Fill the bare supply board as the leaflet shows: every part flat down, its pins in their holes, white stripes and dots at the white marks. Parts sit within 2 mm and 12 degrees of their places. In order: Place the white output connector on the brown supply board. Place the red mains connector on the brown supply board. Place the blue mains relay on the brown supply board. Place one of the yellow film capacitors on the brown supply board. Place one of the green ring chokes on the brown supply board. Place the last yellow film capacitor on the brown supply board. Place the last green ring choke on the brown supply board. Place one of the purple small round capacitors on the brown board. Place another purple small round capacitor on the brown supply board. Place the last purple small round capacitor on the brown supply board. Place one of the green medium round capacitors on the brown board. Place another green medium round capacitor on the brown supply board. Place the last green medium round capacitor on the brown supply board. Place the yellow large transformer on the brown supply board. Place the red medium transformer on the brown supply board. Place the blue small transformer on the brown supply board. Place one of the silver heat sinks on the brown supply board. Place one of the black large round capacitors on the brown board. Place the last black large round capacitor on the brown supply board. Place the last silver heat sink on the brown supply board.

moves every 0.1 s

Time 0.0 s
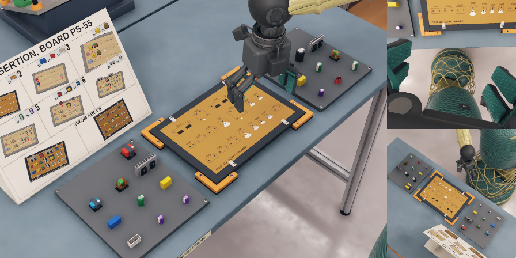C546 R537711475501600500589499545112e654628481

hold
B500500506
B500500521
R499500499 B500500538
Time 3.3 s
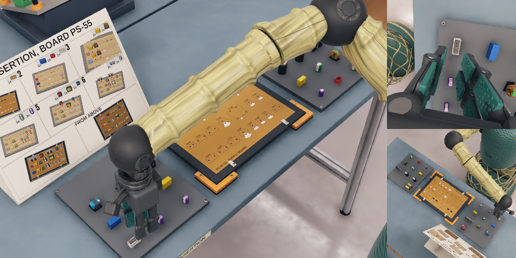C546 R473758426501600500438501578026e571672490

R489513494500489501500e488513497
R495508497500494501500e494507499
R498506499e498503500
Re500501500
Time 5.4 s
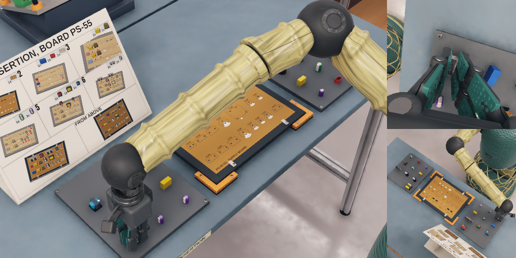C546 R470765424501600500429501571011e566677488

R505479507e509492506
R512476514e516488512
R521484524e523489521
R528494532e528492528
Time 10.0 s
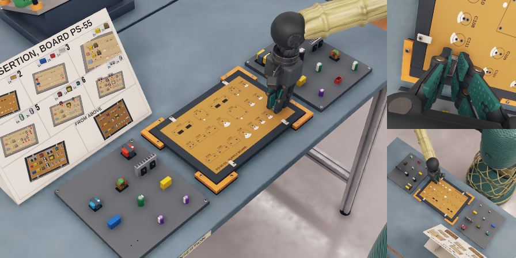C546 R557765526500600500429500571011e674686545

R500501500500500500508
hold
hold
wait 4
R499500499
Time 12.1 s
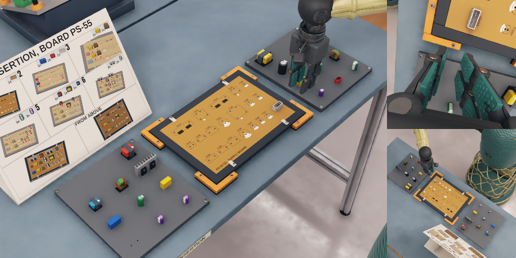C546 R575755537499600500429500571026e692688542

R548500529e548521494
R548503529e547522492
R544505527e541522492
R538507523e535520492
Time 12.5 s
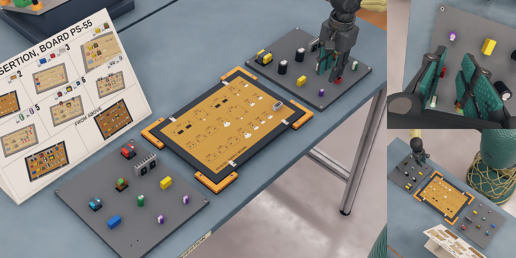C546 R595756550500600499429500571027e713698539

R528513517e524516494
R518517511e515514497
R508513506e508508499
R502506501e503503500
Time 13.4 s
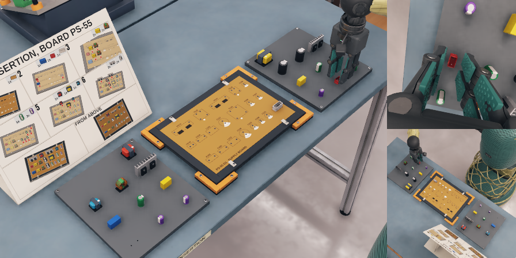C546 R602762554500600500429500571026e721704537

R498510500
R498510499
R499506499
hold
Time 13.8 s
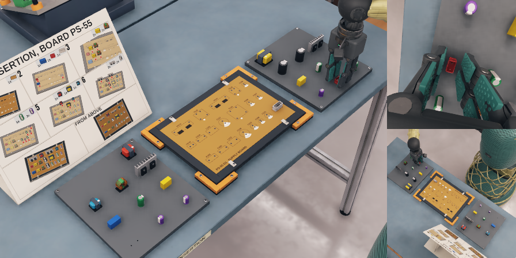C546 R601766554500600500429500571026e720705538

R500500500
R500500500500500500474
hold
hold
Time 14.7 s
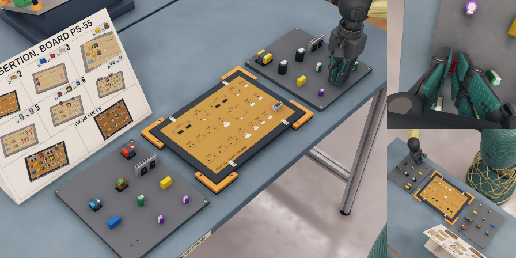C546 R602766554500600500429500571011e721705538

R492479495
R485476491
R474483484e477485506
R464493478
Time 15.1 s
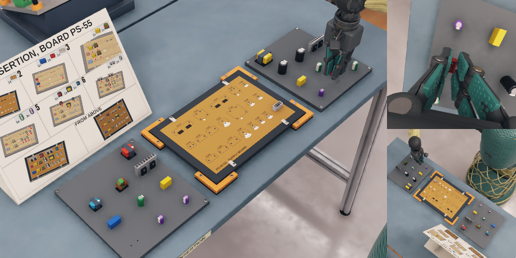C546 R595757550500600500429500571011e714699539

R456499474
R451498471e453478509
R449498470e451480508
R449499469e449482506
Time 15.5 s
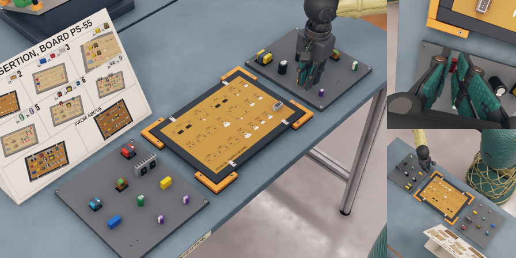C546 R575756538501600500429501571011e694689542

R450499470e449483503
R450498470e448483501
R450498470e447485499
R449498470e447487497
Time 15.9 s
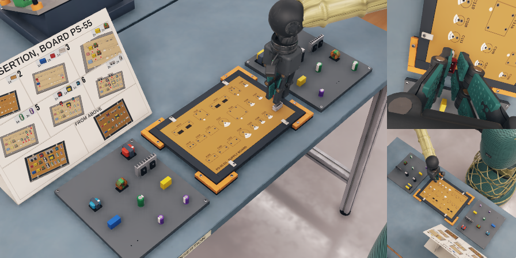C546 R553756524501600500429501571011e670681543

R450499470e447489495
R451500470e447490493
R450500469e446492491
R449501469e447495489
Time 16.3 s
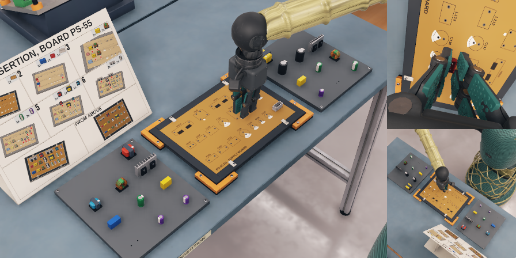C546 R531756511501600500429501571011e645677539

R450501470e447497487
R451502471e449498485
R454502473e453499485
R460503476e459501486
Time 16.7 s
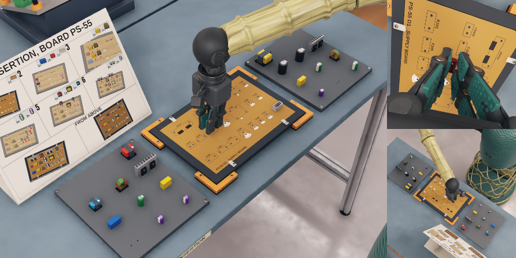C546 R510757498501600500429501571011e622676533

R470508482e470504490
R480513489
R490511496
R498507499
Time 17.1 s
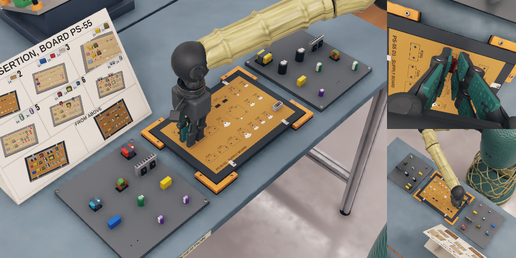C546 R500761493501600500429501571011e612678529

hold
hold
hold
R500503499
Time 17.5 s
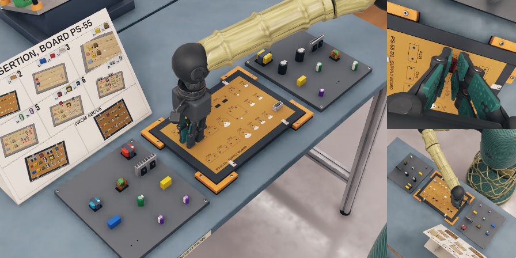C546 R501762493501600500429500571011e612678530

R500505499
R500505500
R500503500
R500501501
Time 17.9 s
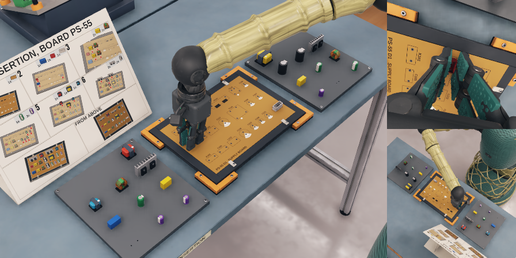C546 R501764493501600500429501571011e611678530

R500501501
R500501500
R500501498
R500503499
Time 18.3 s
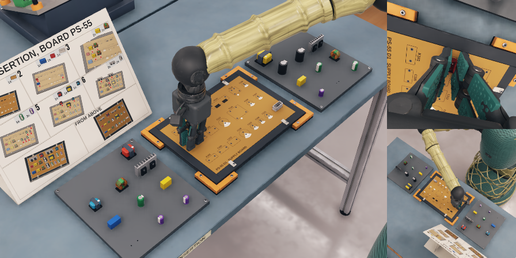C546 R501764493501600500429501571011e611678530

R500504500
R500503500
hold
hold
R500502500500500500510
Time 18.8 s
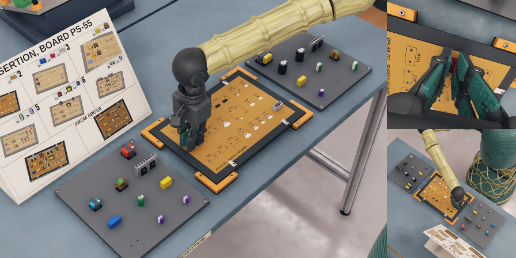C546 R501765493500600500429500571011e611679530

R500502500500500500508
hold
hold
hold
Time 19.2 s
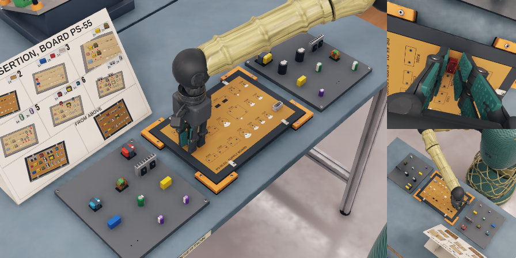C546 R501765493500600500429500571019e611679530

hold
hold
R499497500
R500493500
R500489499e503498500
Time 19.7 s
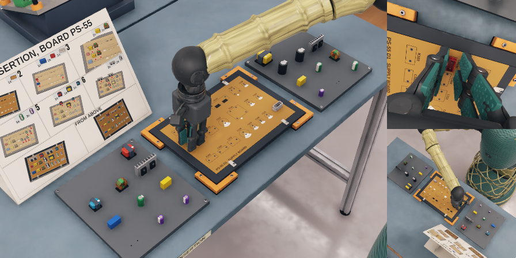C546 R501763493500600500429500571020e611678530

R499486498e502497499
R495484493e497494495
R489482484e490492490
R480487474e479494485
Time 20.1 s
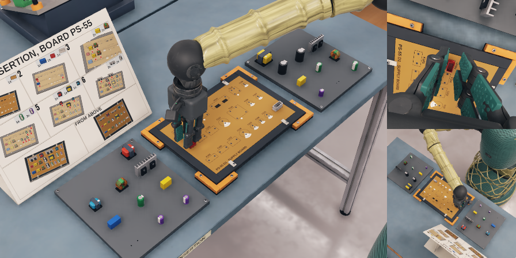C546 R497756488500600500429500571020e610676527

R473493465500500500504e469495479
R467496457e462497474
R464496451500500500504e458499470
R463498450e457500467
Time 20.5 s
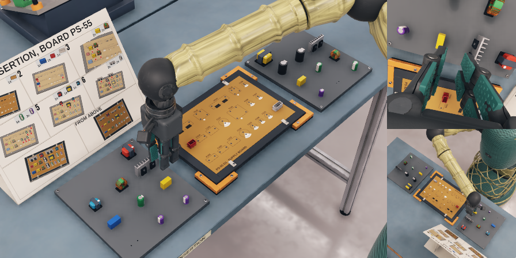C546 R482754469501600500429501571026e593675516

R463501451e459502466
R463502451e459505465
R464504451e461507464
R467505455e465508465
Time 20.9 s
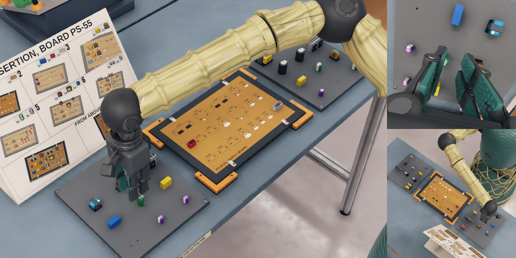C546 R466756447501600500430501571026e575677500

R471506461e470509469
R478511471e477510477
R486516481e484510486
R493513492e493507495
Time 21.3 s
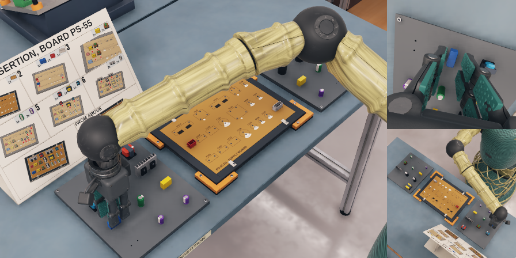C546 R458761436501600500430501571026e564681489

R498507498e498503500
Re500501501
hold
hold
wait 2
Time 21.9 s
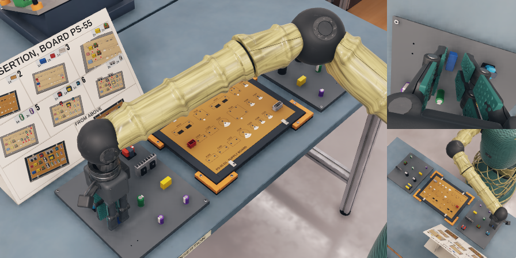C546 R458762436501600500429501571026e563682489

hold
R501500500
hold
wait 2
R500506500
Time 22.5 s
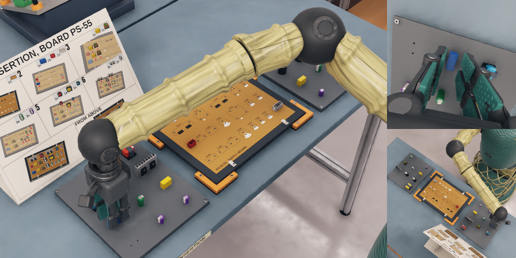C546 R458762436501600500430501571026e563682489

R500512500
R500511500
R500507500
hold
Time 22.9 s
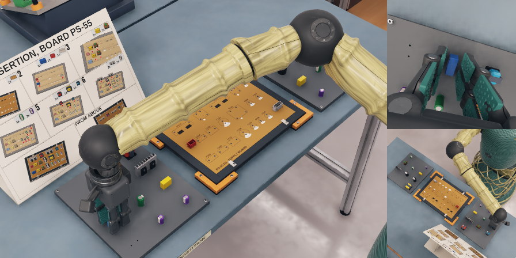C546 R458766436501600500430501571026e563683489

hold
R500500500501500500475
hold
hold
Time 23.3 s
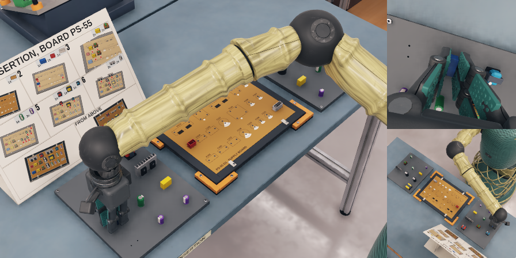C546 R458766436501600501430500571013e562683488

hold
hold
hold
R500494500
R501487501e503497502
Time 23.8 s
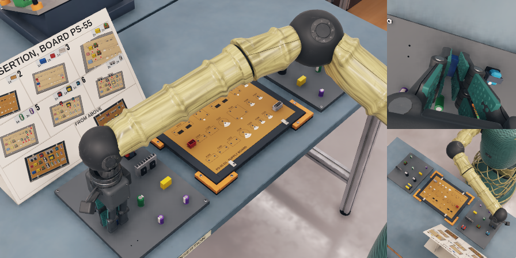C546 R458766436501600501429500571012e563682488

R507477506e510492508
R515472513
R525480521
R534493528e532488530
